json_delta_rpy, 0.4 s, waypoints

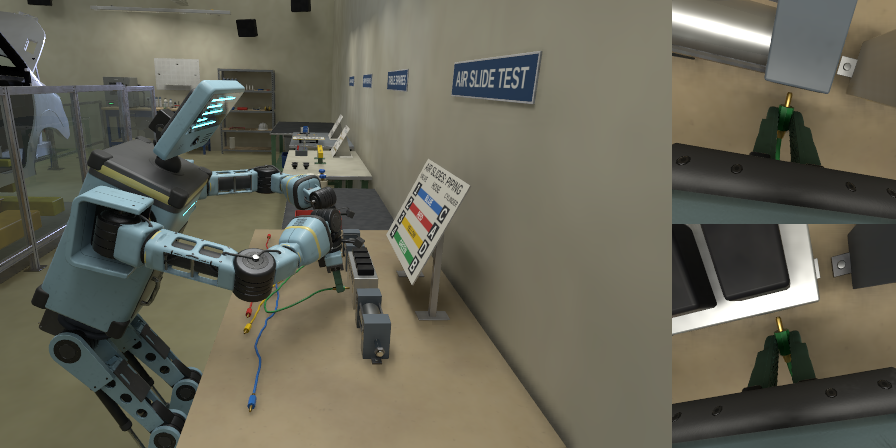R 604 -64 58, 22 1 -98, 0 -100 -1, 14. L 603 201 56, 21 1 -98, -1 -100 -1, 14. Base. Camera 507 -1296 634, 6 95 -30, 100 -6 3

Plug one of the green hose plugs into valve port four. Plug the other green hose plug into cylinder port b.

{"right": {"position": {"x": 12.8, "y": -2.0, "z": -1.7}, "rotation": {"roll": -0.1, "pitch": -0.2, "yaw": -0.2}, "grip": 0.00}, "left": {"position": {"x": 14.3, "y": 1.3, "z": 0.0}, "rotation": {"roll": -0.1, "pitch": 0.5, "yaw": 0.0}, "grip": 0.00}, "base": {"forward": 0.1, "left": -0.2, "turn_left": 0.0}}
